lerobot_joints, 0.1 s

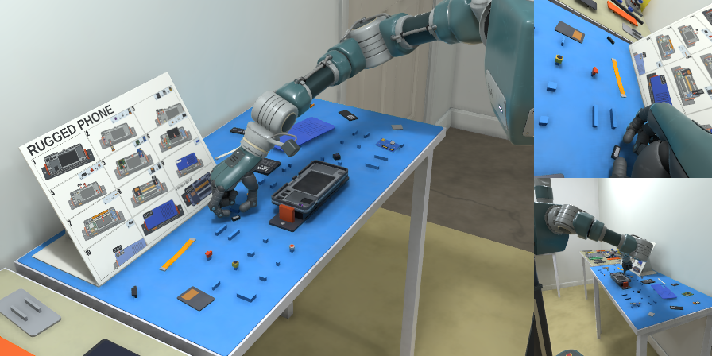R joints 56 45 -78 97 47 -47 31, 569 -89 9, 0 1 -100, 87 49 1, 10, tips 18 29 107, 18 65 108, 7 44 74, -10 40 66, -21 39 60. Torso joints 701. Base. Camera 422 1121 799, 6 -86 -50, -100 -5 -3
{"j1.pos": 56.4, "j2.pos": 44.6, "j3.pos": -78.3, "j4.pos": 96.9, "j5.pos": 46.7, "j6.pos": -46.6, "j7.pos": 30.9, "grip.pos": 11, "thumb_x.pos": 17.7, "thumb_y.pos": 29.1, "thumb_z.pos": 106.6, "index_x.pos": 17.6, "index_y.pos": 64.9, "index_z.pos": 108.0, "middle_x.pos": 6.6, "middle_y.pos": 43.6, "middle_z.pos": 73.9, "ring_x.pos": -9.7, "ring_y.pos": 40.4, "ring_z.pos": 66.0, "little_x.pos": -21.2, "little_y.pos": 38.9, "little_z.pos": 59.8, "t1.pos": 701.3, "forward.pos": 0.0, "left.pos": 0.0, "turn_left.pos": 0.0}

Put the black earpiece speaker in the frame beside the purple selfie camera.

{"j1.pos": 56.1, "j2.pos": 44.7, "j3.pos": -78.2, "j4.pos": 97.0, "j5.pos": 46.1, "j6.pos": -46.2, "j7.pos": 31.2, "grip.pos": 11, "thumb_x.pos": 17.7, "thumb_y.pos": 28.3, "thumb_z.pos": 107.2, "index_x.pos": 17.8, "index_y.pos": 65.4, "index_z.pos": 108.0, "middle_x.pos": 6.6, "middle_y.pos": 43.8, "middle_z.pos": 73.3, "ring_x.pos": -10.5, "ring_y.pos": 40.4, "ring_z.pos": 65.8, "little_x.pos": -20.8, "little_y.pos": 38.9, "little_z.pos": 60.0, "t1.pos": 701.3, "forward.pos": 0.0, "left.pos": 0.0, "turn_left.pos": 0.0}
